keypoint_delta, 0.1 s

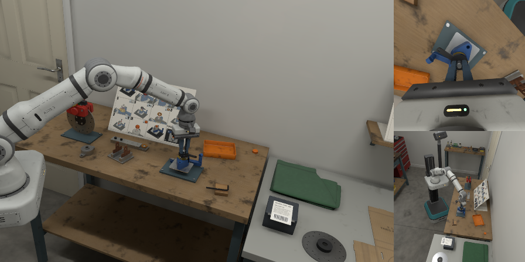R 19 743 1198, -1 100 0, -94 0 -35, 13. Base. Camera 852, 5 47 88, 99 -10 0

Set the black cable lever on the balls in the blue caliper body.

R500505500488499496513500505
